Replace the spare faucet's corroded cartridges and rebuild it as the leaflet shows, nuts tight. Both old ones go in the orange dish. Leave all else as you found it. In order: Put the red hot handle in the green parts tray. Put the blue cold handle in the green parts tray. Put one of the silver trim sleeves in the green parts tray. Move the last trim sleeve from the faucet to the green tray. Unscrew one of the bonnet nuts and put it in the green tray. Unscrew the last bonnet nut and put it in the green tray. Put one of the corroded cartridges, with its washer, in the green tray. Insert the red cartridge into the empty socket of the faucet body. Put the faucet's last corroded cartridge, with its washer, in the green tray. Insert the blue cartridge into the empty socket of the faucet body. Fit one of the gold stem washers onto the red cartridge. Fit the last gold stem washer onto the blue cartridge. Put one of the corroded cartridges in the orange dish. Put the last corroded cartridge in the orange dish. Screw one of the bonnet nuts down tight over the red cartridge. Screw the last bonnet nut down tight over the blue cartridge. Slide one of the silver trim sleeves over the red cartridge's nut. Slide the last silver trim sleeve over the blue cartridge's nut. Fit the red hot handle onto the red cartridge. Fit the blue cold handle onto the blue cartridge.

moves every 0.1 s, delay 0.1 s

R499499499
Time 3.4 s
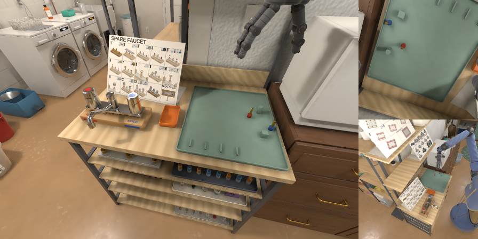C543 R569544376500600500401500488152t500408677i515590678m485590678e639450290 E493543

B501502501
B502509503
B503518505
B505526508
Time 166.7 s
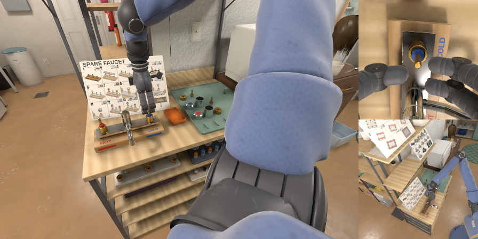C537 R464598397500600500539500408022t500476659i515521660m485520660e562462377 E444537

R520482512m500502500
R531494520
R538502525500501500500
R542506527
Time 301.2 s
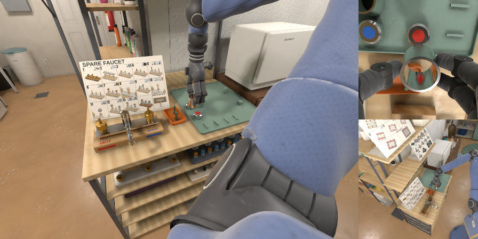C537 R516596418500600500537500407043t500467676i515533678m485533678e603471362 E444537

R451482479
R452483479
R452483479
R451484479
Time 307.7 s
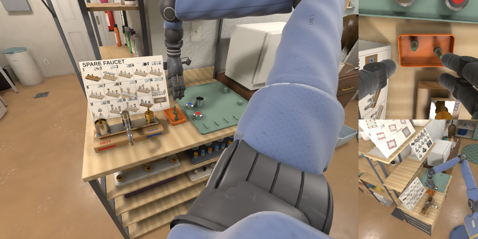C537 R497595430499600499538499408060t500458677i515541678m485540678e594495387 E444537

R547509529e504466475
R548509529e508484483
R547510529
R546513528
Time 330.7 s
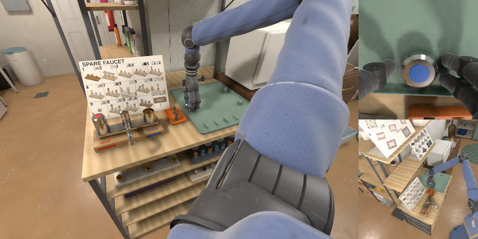C537 R516623446500600500537500407061t500458677i515541678m485541678e597494384 E444537

hold
Rt500505500i500495500m500495500
hold
Rt500505500m500495500
Rt500505500i500495500m500495500
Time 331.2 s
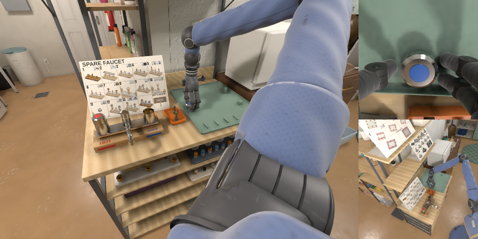C537 R516623446500600500537500407054t500461677i515538678m485538678e597494384 E444537

Rt500505500i500495500m500495500
Rt500505500i500495500m500495500
Rt500505500i500495500m500495500
Rt500501500i500495500m500495500
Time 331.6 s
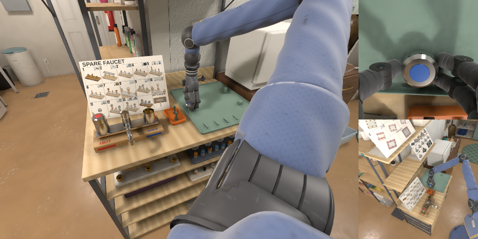C537 R516623446500600500537500407043t500466677i515532678m485533678e597494384 E444537

Rt500501500i500499500m500499500
Rt500508498i500495499m500495499
Rt500516495i500490497m500490497
Rt500521493i500486496m500485496
R500492498i500485496
R500480498t500520494i500485496m500484496
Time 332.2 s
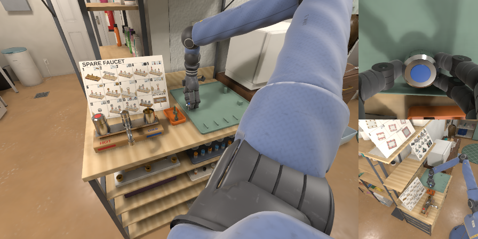C537 R516623446500600500537500407038t500470676i515530678m485530678e597494384 E444537

R495470493t500519494
R486466485
R476469476500499500500
R469473469
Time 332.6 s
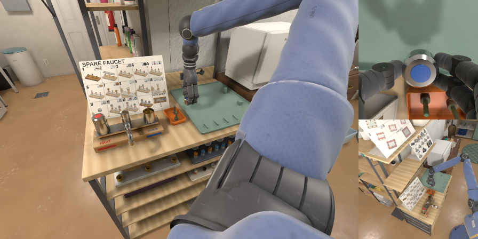C537 R512611442500600500537500407038t500470676i515530678m485530678e597489381 E444537

R465476466
R464477465
R464478465
R465478464e483486501
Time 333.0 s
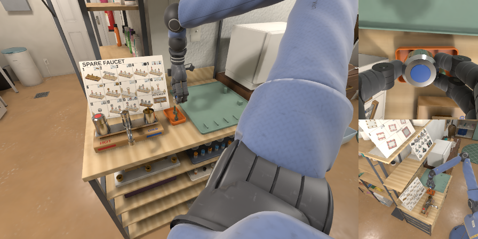C537 R497601428500600501538501407038t500470676i515530678m485530678e592483381 E444537

R465478464499499501500
R464477465
R464477465
R464478465
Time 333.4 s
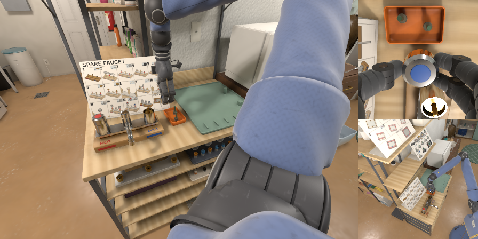C537 R482592414500600501538501408038t500470676i515530678m485530678e583476380 E444537

R466481467
R470486470
R478496478
R488508487
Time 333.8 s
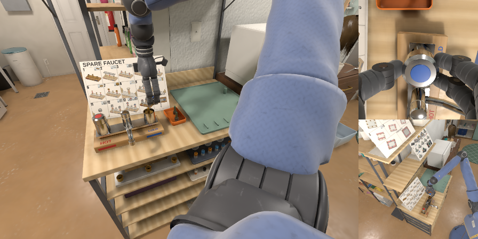C537 R468586401500600501538501408038t500470676i515530678m485530678e573468379 E444537

R495513494
hold
hold
hold
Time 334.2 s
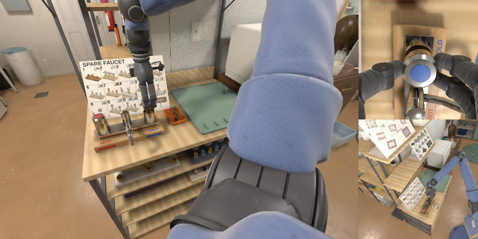C537 R466590399500600500538500408038t500470676i515530678m485530678e570468380 E444537

hold
hold
hold
R500500500
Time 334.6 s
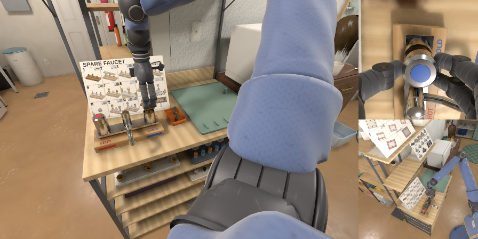C537 R466590399500600500538500408038t500470676i515530678m485530678e570469381 E444537

R500501501
R500502500
R500502499
R500503498500499500500
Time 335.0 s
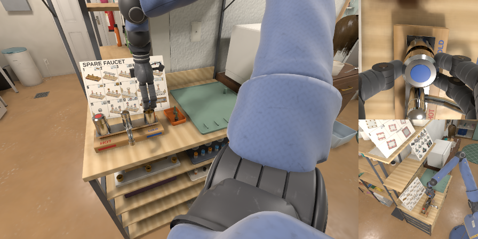C537 R466591399500600500538500408038t500470676i515530678m485530678e570469381 E444537

R500503498
R501503499500500500500
R501503499
R500503498
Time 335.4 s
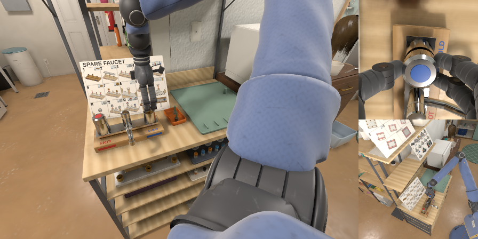C537 R466593399500600500539500408038t500470676i515530678m485530678e569470382 E444537

R500503498
R500503498
R500503499
hold
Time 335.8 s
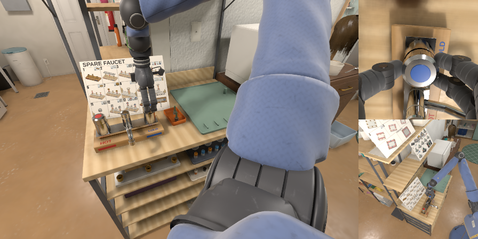C537 R466595399500600500539500408038t500470676i515530678m485530678e569471383 E444537

hold
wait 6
R501502499t500526490i500479493m500479493
R501506499t500527490i500478493m500477493
R500509498t500527490i500478493
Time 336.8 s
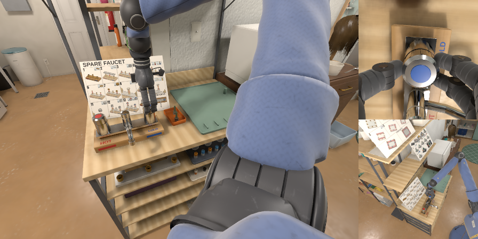C537 R466596399500600500539500408037t500470676i515530677m485530678e569471384 E444537

R500511499t500528489m500478493
R500507499
R501502499
R501499499
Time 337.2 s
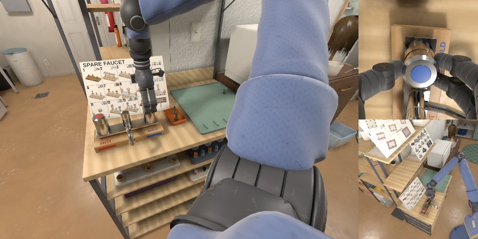C537 R466596400500600500539500408036t500471676i515530677m485530677e568471384 E444537

R501498498
R500497498
hold
hold
R500498499t500514496i500489497m500488497
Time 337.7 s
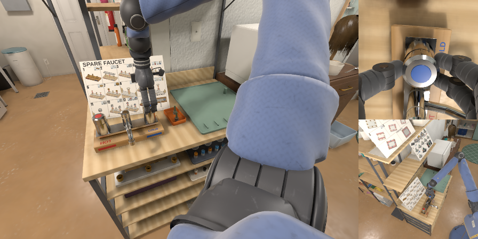C537 R466596399500600500539500408037t500471676i515530677m485530678e569471383 E444537

Rt500501500i500499500m500499500
R500499499t500499500i500501500m500501500
Rt500497500i500502500m500502500
R500498498t500497500i500503500m500503500
R501495498t500491500i500508500m500508500
R501487498t500491500i500510500m500509500
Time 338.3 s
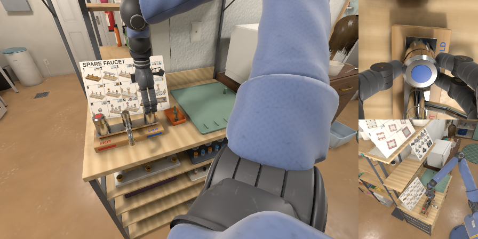C537 R466596399500600500539500408043t500467676i515533678m485533678e569471383 E444537

R500478498i500506500m500506500
R500468497
R502461494t500498500
R505460486
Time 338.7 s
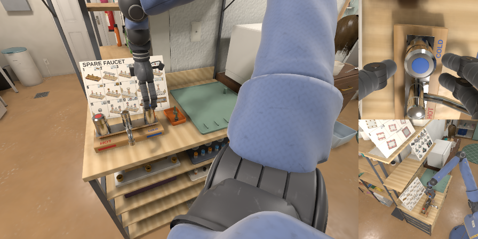C537 R466588399499600500539500408059t500459676i515541678m485541678e571468379 E444537

R508462479
R508470479500500499500
R507478482
R503488489
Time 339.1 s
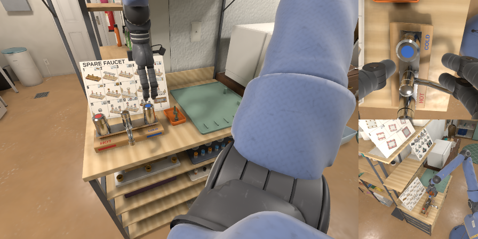C537 R469572392499600500539500408060t500458676i515541678m485541678e576461372 E444537

hold
hold
hold
hold
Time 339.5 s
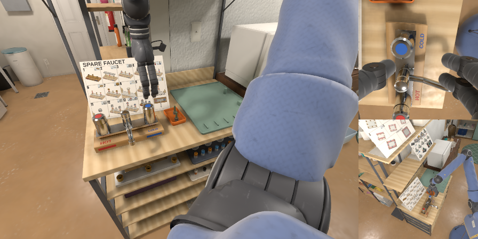C537 R470570390500600500539500408060t500458676i515541678m485541678e577460370 E444537

R501498498
R501498498
R501498497
hold
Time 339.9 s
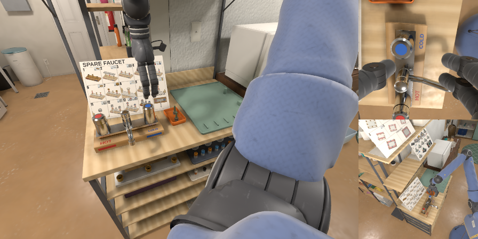C537 R470569390500600500539500408060t500458676i515541678m485541678e577460370 E444537

hold
R500498499
hold
hold
hold
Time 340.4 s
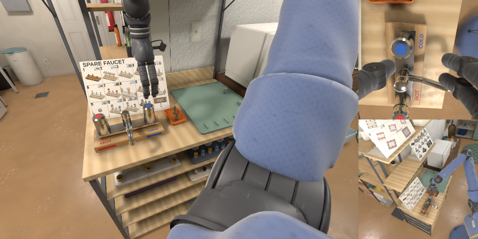C537 R470569390500600500539500408060t500458676i515541678m485541678e577460370 E444537

hold
hold
hold
hold
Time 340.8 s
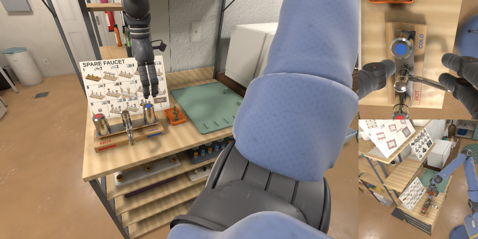C537 R470569390500600500539500408060t500458676i515541678m485541678e577460370 E444537

hold
hold
hold
hold
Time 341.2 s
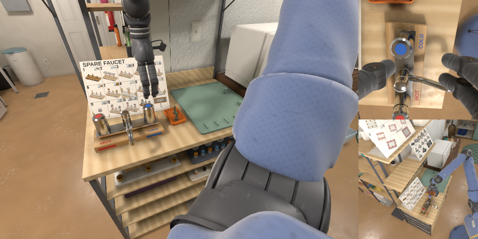C537 R470569390500600500539500408060t500458676i515541678m485541678e577460370 E444537

done
